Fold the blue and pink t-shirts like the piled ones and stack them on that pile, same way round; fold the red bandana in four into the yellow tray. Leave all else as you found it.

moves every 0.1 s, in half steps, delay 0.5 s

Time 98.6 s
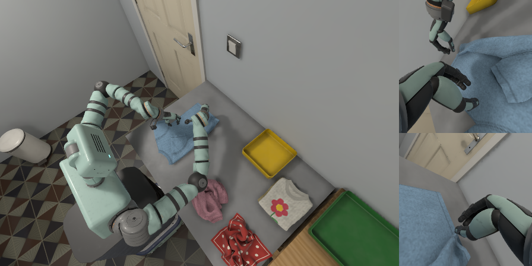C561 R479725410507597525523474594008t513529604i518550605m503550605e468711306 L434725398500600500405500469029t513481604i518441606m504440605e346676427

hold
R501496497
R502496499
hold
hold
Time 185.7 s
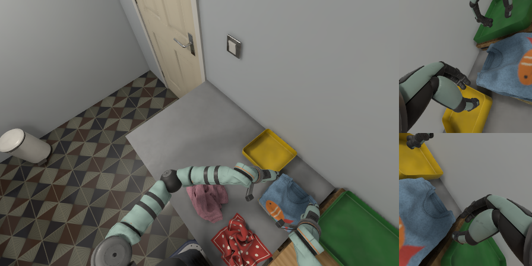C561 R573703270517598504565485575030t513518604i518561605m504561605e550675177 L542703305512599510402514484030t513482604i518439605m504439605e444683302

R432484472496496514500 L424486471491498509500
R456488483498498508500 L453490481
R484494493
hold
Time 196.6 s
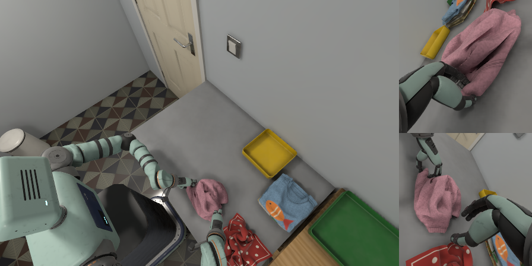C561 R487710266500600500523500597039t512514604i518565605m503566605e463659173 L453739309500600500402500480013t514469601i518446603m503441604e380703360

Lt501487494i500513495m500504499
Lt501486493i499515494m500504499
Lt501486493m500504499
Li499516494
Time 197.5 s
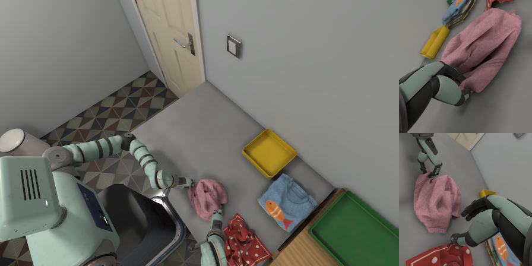C561 R487710266500600500523500597039t512514604i518565605m503566605e463659173 L453739309500600500402500480000t514460600i518449604m503453602e380703360

Rt501499500i500501500 Lt501484492
R498494501503500501500 L497488504501500497500i497517493
R502488503504502503500m500501500 L495476507
R503486505504504507500t500499500 L495468512501500497500t501483491m501504498
R503484505504504507500i500501500 L496466514502500495500
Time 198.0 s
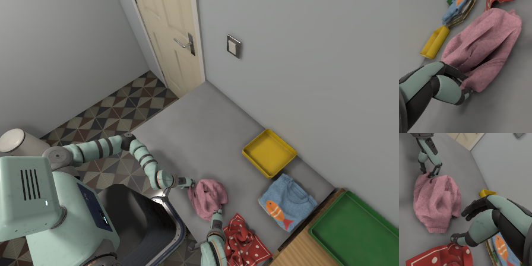C561 R487710266500600500523500597039t512514604i518565605m503566605e463659173 L453739309500600500402500480000t515460601i520450605m503454603e380703360

R504482507507504508500 L496462514502500495500m501505498
R504482507507504508500t500499500m500501500 L496458514502500495500
R505482509507504508500i500501500 L496456514502500495500
R503480510508504510500t500499500 L495452516502500495500
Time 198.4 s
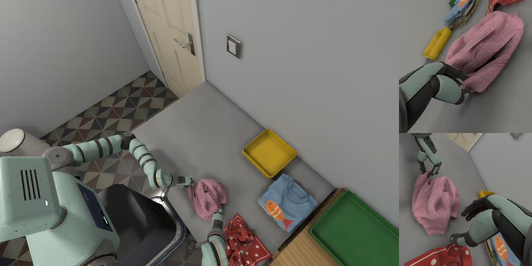C561 R488709266497600503525498597041t513513604i518566605m503566605e463659173 L453735311501600501402501480000t515459601i523452604m503454603e380701362

R504480511510506510500t500499500i500501500m500501500 L495450519502500495500t501483491
R502480512510506510500t500499500 L495446519501500493500
R502478512509506511500t500498500i500501500m500501500 L495444519501500493500
R503478514509506511500t500499500 L494442522501500493500i494515493e501470522
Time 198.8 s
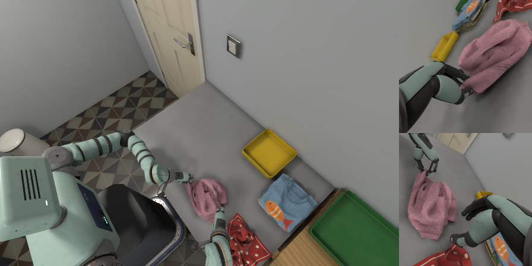C561 R489705268491599507528495596042t513512604i518567605m503567605e463659174 L453727314506600502402506480000t515459601i523452604m504454603e379699364

R504480516509506511500t500498500i500502500m500502500 L496438521501500493500
R504480516510506513500t500499500i500501500m500501500 L495436524502500492500
R503480517511506512500t500498500i500502500m500502500 L495434524502500492500
R503480517511508512500t500499500i500501500m500501500 L495432524502500492500
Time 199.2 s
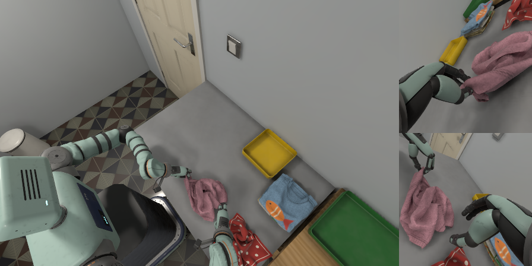C561 R490701271483597515533491594044t513511604i518568605m503568605e464661174 L452716318510599502403511481000t515459601i523452605m504454603e379695368

R503482517510508515500t500498500i500502500m500502500 L493430524502500492500
R503482519511506517500t500499500i500501500m500501500 L493428524502500492500
R503484521510506517500t500498500i500501500m500501500 L493426524503500489500
R501484522511506519500t500499500 L493426524502500487500
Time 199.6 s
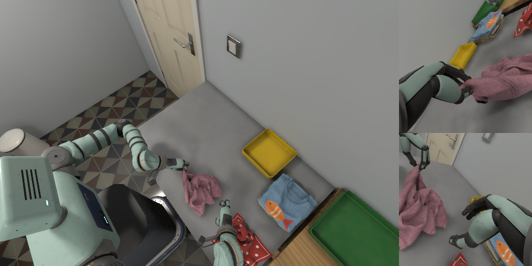C561 R492698274476594522537488592047t513510604i518569605m503569605e465663176 L452704323516599503403516481000t515459601i524453604m504454603e379690372

R501484522511506519500t500499500i500501500m500501500 L494426526502500487500
R499484523509506520500 L494424526502500487500
R498484526509506520500t500499500i500501500m500501500 L494422526502500487500
R497484527512506521500 L493422524502500487500
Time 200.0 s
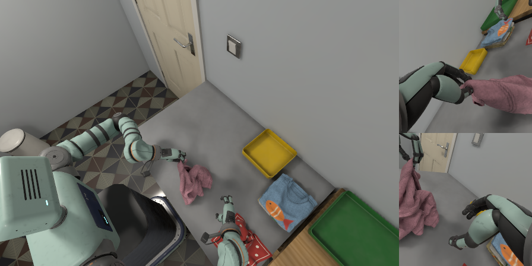C561 R493694279465588532544486589050t513508604i518571605m503571605e467666179 L452687328523597505405524481000t515459601i524453604m504454603e378680377

R497484527512506521500t500499500i500501500m500501500 L493424524504498486500
R495486528509506520500 L492424527504498486500e493472508
R493488529509506520500t500499500i500502500m500502500 L492424527503500489500e494474506
R493488529511506519500i500501500m500501500 L493424524503500489500
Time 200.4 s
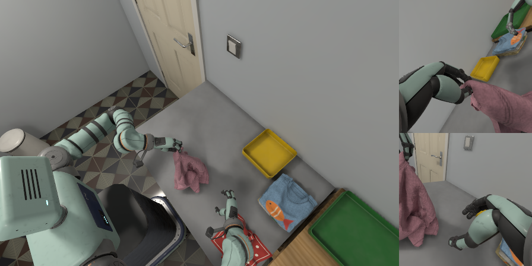C561 R493691284454580539550487586051t512507604i518571605m503571605e469669181 L451673334531595506407532482000t515459601i524453604m504454603e377673380

R491488530510506517500t500498500i500501500m500501500 L492426523502500487500
R491488530508506518500t500499500 L493428524502500487500
R491488530510506517500t500499500i500501500m500501500 L495428524503500489500
R490490528510506517500 L494430522503500489500
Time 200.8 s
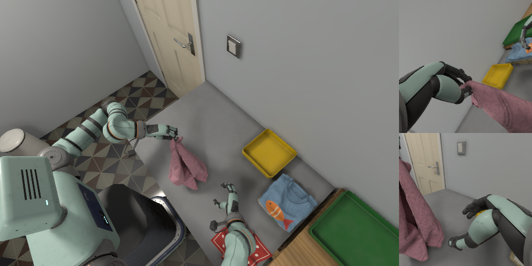C561 R492689291444569547555489583053t512507604i518572605m503572605e471673186 L451656339540591508410541482000t515459601i524453604m504454603e375665383

R489492529507506517500t500499500i500501500 L493432520503500489500
R489492529509506516500 L493434520501500490500e503482498
R489492526509504516500t500499500i500501500m500501500 L494438522501500490500
R489492526506504515500 L493440520501500490500
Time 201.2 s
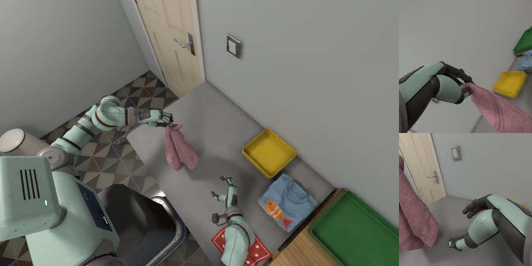C561 R491686298437556554560491579055t512505604i518573605m503573605e472677190 L450641345547588510414548483000t515459601i524453604m504454603e374658385

R489492526507504512500t500499500 L494442517501500490500
R489494525507504512500 L493444516501500490500
R489496522507504512500t500499500i500501500m500501500 L494450515502500492500
R490494519507504512500 L494452515502500492500
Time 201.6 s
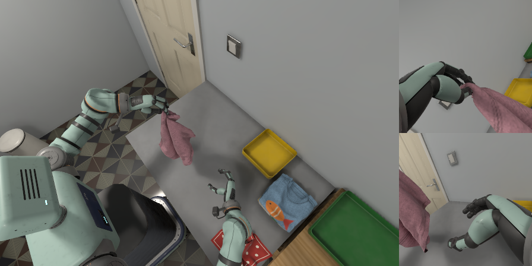C561 R489685304433544560564494576056t512505604i518574605m503574605e473680194 L450626349553584511418555484000t515459601i524453604m504454603e373652385

R492494518504504511500t500499500 L494456515502498492500
R492496518503502510500 L495460512
R493496513503502505500 L495472507501500497500
R496496505
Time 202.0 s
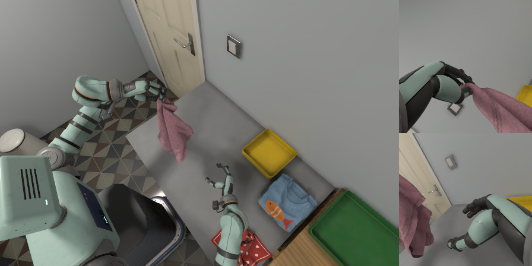C561 R487684311431533564567497574058t512504605i518575605m503575605e474684198 L449613354559580512422561485000t515459601i524453604m504454603e373646385

L496496500501500497500
hold
hold
hold
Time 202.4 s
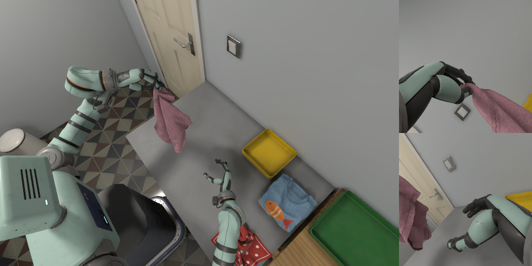C561 R486683315430526566569500573059t512504605i518575605m503575605e474686201 L449605357562577513424563485000t515459601i524453604m504454603e373642384

hold
hold
hold
hold
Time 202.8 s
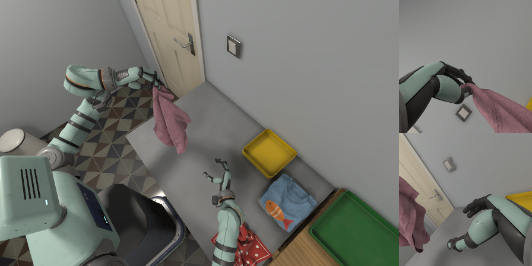C561 R486683315430526567569500572059t512503605i518575605m503575605e474686201 L449605357563577513425564485000t515459601i524453604m504454603e373643384

hold
hold
hold
hold
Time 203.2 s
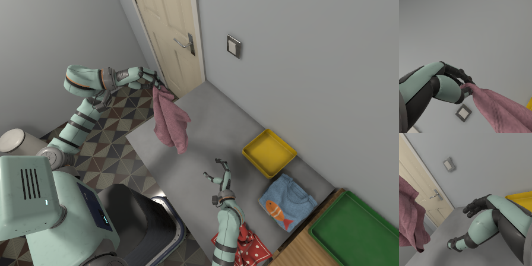C561 R486683315430526567569500572059t512503605i518575605m503575605e474686201 L449605357563577513425564485000t515459601i524453604m504454603e373643384

hold
hold
hold
hold
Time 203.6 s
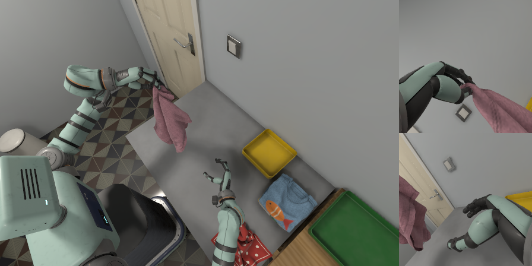C561 R486683315430526567569500572059t512503605i518575605m503575605e474686201 L449605357563577513425564485000t515459601i524453604m504454603e373643384

hold
hold
hold
hold
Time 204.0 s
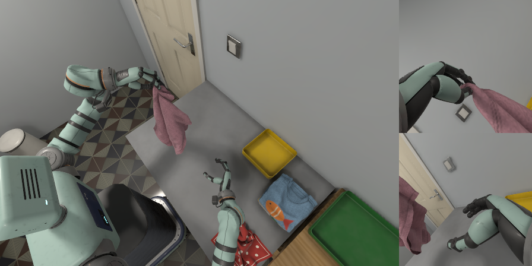C561 R486683315430526567569500572059t512503605i518575605m503575605e474686201 L449605357563577513425564485000t515459601i524453604m504454603e373643384

hold
hold
hold
hold
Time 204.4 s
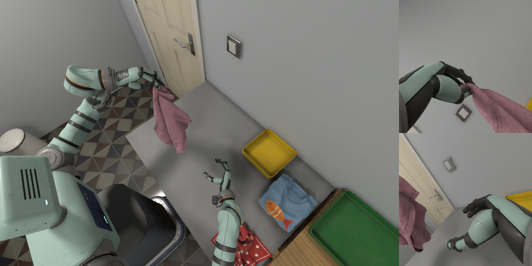C561 R486683315430526567569500572059t512503605i518575605m503575605e474686201 L449605357563577513425564485000t515459601i524453604m504454603e373643384

hold
hold
hold
hold
hold
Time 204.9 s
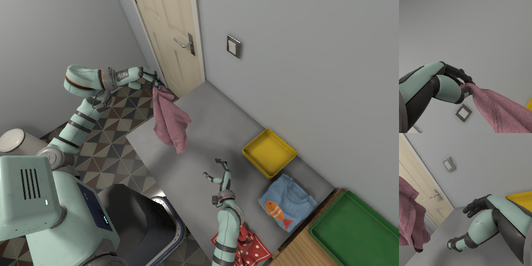C561 R486683315430526567569500572059t512503605i518575605m503575605e474686201 L449605357563577513425564485000t515459601i524453604m504454603e373643384

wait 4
R497498502500498500500 L494496497499506498500e506512499
R496498505501496502500 L493498495498510497500
R495498507501496502500 L492500498498512497500
R493496508500494500500 L490498499498514497500
R493498508500494500500 L488498495498516497500
R496498509500494500500 L488498495498516497500
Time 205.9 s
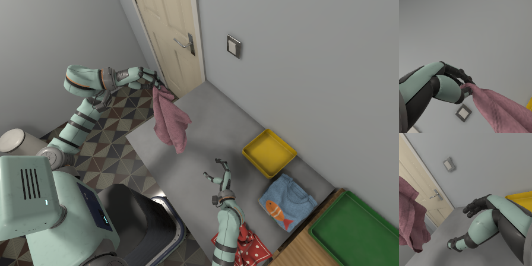C561 R486683315430526567569500572059t512503605i518575605m503575605e474686201 L449605357563577513425564485000t515459601i524453604m504454603e373643384

R494498510500494500500 L488498495497516495500
R494498510503494501500 L490498494497518495500
R494498510503492501500 L488498495497520495500
R494496510501492502500 L487500493497522495500
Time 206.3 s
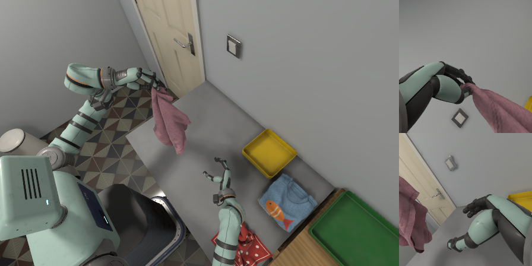C561 R486683316427525564566500575059t512503605i518575605m503575605e475687204 L448605356566575505425566492000t515459601i524453604m504454603e373647385

R493498513500492500500 L487500493497522495500
R493498513500492500500 L487500493497522495500
R493498513501492502500 L487498493497524495500e510528494
R493498513501490502500 L487498493497524495500e511528491
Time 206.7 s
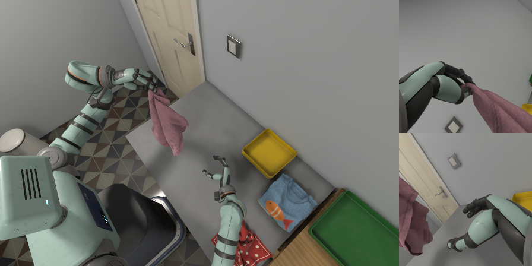C561 R485684318424524560562500578059t512503605i518575605m503575605e475689208 L446605354568573495427569501000t515459601i524453604m504454603e372652386

R493500513500490500500 L486500492497526495500e510526492
R493498513500492500500 L486500492496526493500
R493500513501492502500 L487500493496526493500
R493498513501490502500 L487498493497526495500
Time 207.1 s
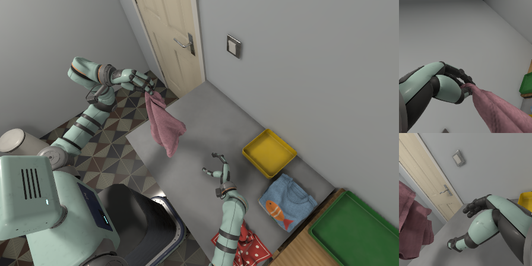C561 R484684321420524556558500582059t512503605i518575605m503575605e476690211 L444606353569570484430571510000t515459601i524453604m504454603e372656386

R492498514501490502500 L488500491497526495500
R493498513501490502500 L488500491496526493500
R493498513500490500500 L488500491496524493500
R493498513500492500500 L486498492497524495500
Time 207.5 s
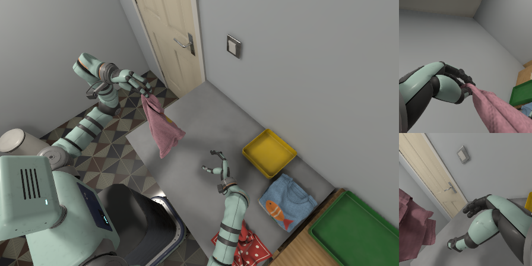C561 R483684324417522550552500586059t512503605i518575605m503575605e476691217 L442606351568566469437575521000t515459601i524453604m504454603e374662384

R492498514501492502500 L486500492497526495500
R493498513501490502500 L489500492497526495500
R495498512500492500500 L489498492497524495500
R493498513500492500500e495504532 L491498491497522495500
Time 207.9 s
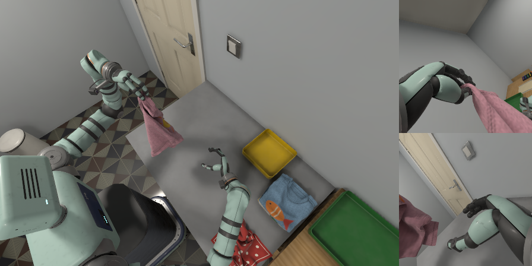C561 R482684326412521544545500589059t512503605i518575605m503575605e476691222 L440607349563562454445578531000t515459601i524453604m504454603e376665383

R492498511501492502500e493508533 L491500491497522495500
R492498511501492502500e493506533 L489500492497522495500
R494498510500492500500e493504533 L489498492497520495500
R494498510500494500500e494502531 L492498493498518497500
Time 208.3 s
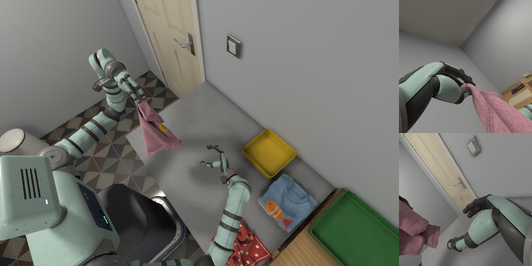C561 R481685329409520537538500592059t512503605i518575605m503575605e477691228 L437607347556559441455581538000t515459601i524453604m504454603e378668381

R493498508501494502500e493502529 L492498493498518497500i493514494
R495498507503494501500e493500529 L491498491497518495500
R495498507502494499500e496498525 L492498493498516497500
R495498507500494500500 L493500495498514497500i496516493
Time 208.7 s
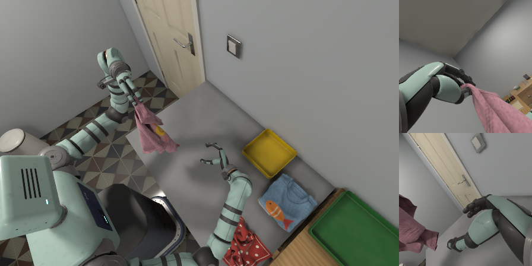C561 R480685332407519531532500595059t512503605i518575605m503575605e475692236 L435607345546554430467584543000t515459601i524453604m504454603e381669378

R497498506 L493500495498514497500i496517492m500506497
R496498505500496500500 L494498494499512498500t503483491
Re495500519 Li493514494m500507497
Li493511495
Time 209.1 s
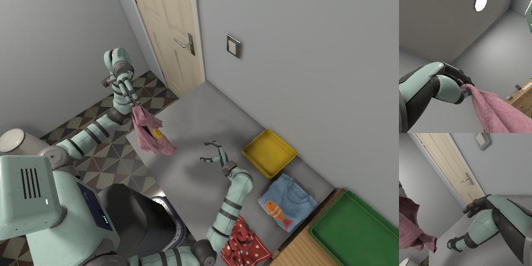C561 R479685334405518527527500596059t512503605i518575605m503575605e474692241 L433607344538552423476586545000t513458601i520452605m504454604e384669376

Li494513494
Lt506483491i497516492m501509496
R497496499 L497498499
hold
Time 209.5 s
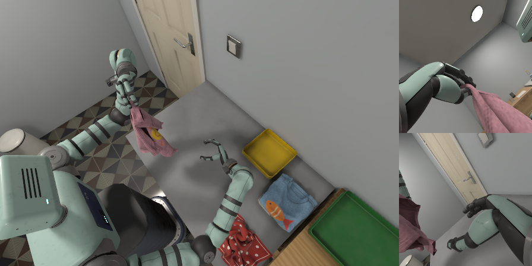C561 R479686336404517523523500597059t512503605i518575605m503575605e474692244 L432608343532550420482586547000t513458601i524456604m503453604e385669375

hold
hold
hold
hold
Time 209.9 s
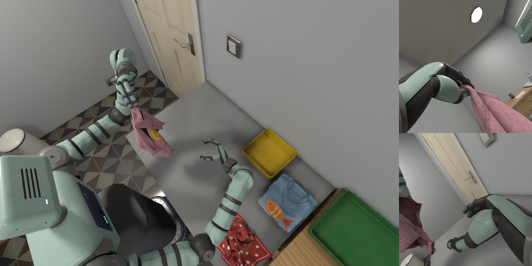C561 R479686336404517523524500597059t512503605i518575605m503575605e474692244 L432608343532550420481586547000t510457601i520455605m502452605e385669375

hold
hold
hold
hold
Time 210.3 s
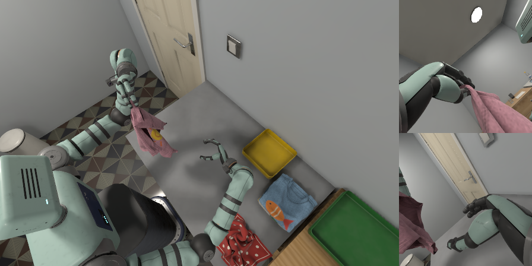C561 R479685336404518523524500597059t512503605i518575605m503575605e474692244 L432608343532550420481586547000t511457601i521455605m502452605e385669375

hold
hold
hold
hold
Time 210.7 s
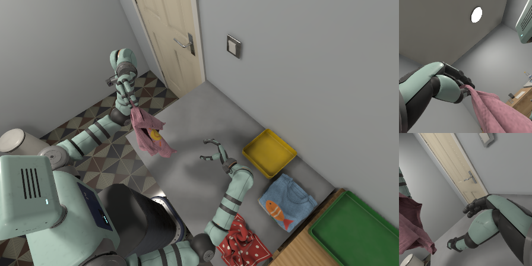C561 R479685336404517523524500597059t512503605i518575605m503575605e474692244 L432608343532550420481586547000t511457601i521455605m502452605e385669375

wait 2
R487496505501496502500
R476494511501492502500
R467492514499490503500
R463492516499488503500e485506536
R461492520501486502500
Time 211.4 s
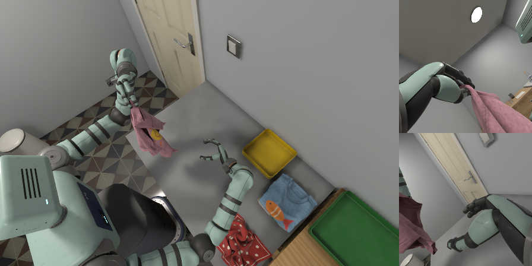C561 R479685336404517523524500597059t512503605i518575605m503575605e474692244 L432608343532550420481586547000t511457601i521455605m502452605e385669375

R455492523501486502500
R454490523499486503500
R451492523499484503500e481494545
R449490524500484504500e475496550
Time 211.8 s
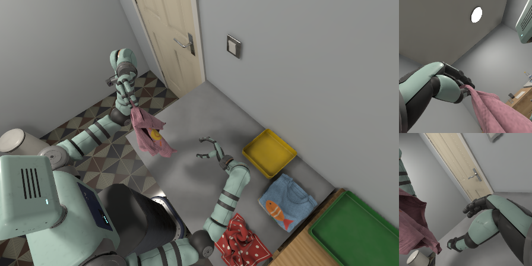C561 R473685339402515516516500599059t512503605i518575605m503575605e472693249 L432608343532550420481586547000t511457601i521455605m502452605e385669375

R450490525500484504500e476492548
R452492524501484502500e480488546
R454492521501484502500e477488545
R460492518499486503500e473490542
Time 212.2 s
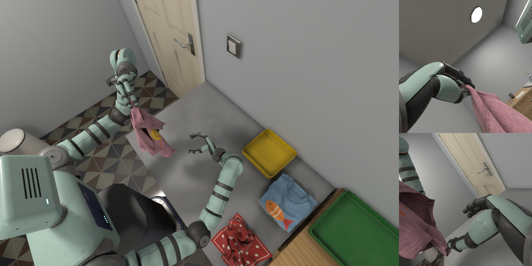C561 R465684344401514506506500600059t512503605i518575605m503575605e470692254 L432608343532550420481586547000t511457601i521455605m502452605e385669375

R461492517499488503500
R467492514501490502500
R474492510501492502500
R486496503
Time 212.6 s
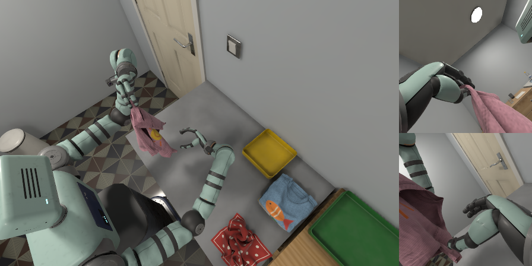C561 R454682349401511494494500600059t512503605i518575605m503575605e465692264 L432608343532550420481586547000t511457601i521455605m502452605e385669375

hold
R498496497
hold
hold
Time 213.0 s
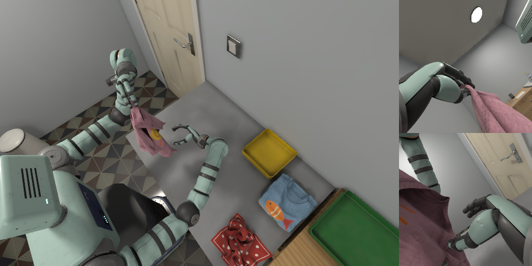C561 R447681353402509485485500599059t512503605i518575605m503575605e460690271 L432608343532550420481586547000t511457601i521455605m502452605e385669375

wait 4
R492498502500498500500t500501500i500499500m500499500
R484498509501496502500t500503500i500497500m500497500
R477498513499496503500t500504500i500496500m500498500
R474500515499494503500t500502500m500498500
R471500514499494503500t500503500i500497500
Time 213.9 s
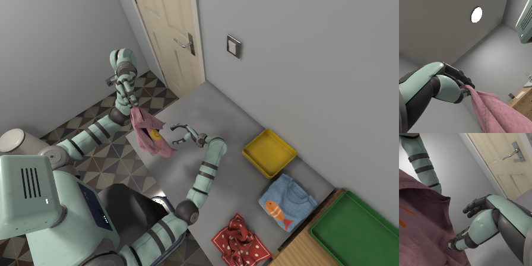C561 R446681353402509484484500599059t512503605i518575605m503575605e460689273 L432608343532550420481586547000t511457601i521455605m502452605e385669375

R470498512499494503500t501510500i499493500m500496500
R469498510499494503500t500504500i500497500m500495500
R470498508499494503500t500505500i500496500m500497500
R470498503499494503500t500512498i500491499m500494499
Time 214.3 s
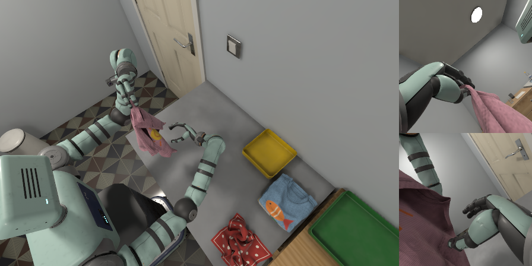C561 R443681356402507481481500598054t512506605i518572605m503573605e457687277 L432608343532550420481586547000t511457601i521455605m502452605e385669375

R471498498t500501500i500498500m500497500
R470498491500498500500t500503500i500498500
R470498487t500495501i500503501m500499501
R473498485t500497500
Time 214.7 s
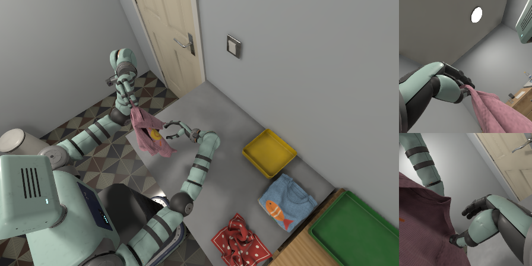C561 R436682359403505476476500597044t513512605i518567605m503569605e453685281 L432608343532550420481586547000t511457601i521455605m502452605e385669375

R475498484t500498500i500501500
R477498483
R481498483
R489496488
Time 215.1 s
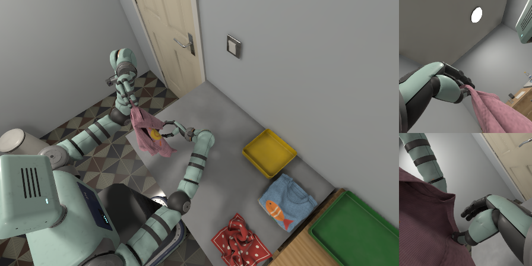C561 R431682360404504474474500596036t513516604i518563605m503566605e452688281 L432608343532550420481587547000t511457601i521455605m502452605e385669375

hold
hold
hold
hold
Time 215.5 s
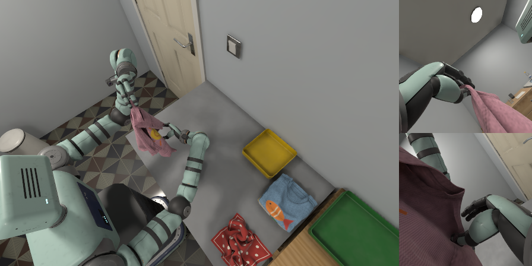C561 R425682357404504474474500596038t513514604i518565605m503565605e451695276 L432608343532550420481586547000t511457601i521455605m502452605e385669375

hold
hold
hold
hold
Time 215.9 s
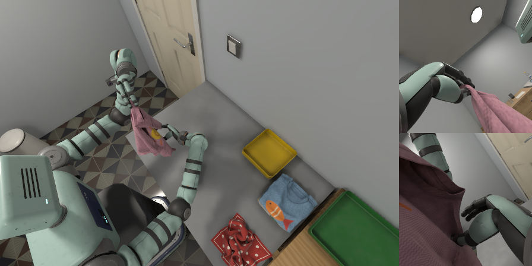C561 R424682356404504474474500596038t513514604i518565605m503565605e451696276 L432608343532550420481586547000t511457601i521455605m502452605e385669375

hold
hold
hold
hold
